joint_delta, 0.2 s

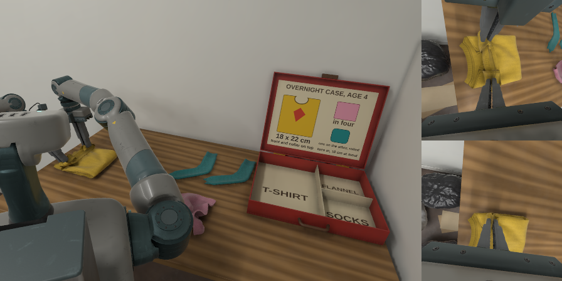R joints 109 -7 -119 33 -60 98 71, 755 -27 52, -6 -17 -98, -59 -79 17, 7. L joints 112 29 -110 85 134 -66 11, 651 55 51, -10 -48 -87, -53 -72 45, 5. Torso joints 457. Base. Camera -365 -150 651, 81 -33 -48, -34 -94 6

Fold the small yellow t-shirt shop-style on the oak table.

R502499500517491468513499 L471511517464527477464501 B500500500
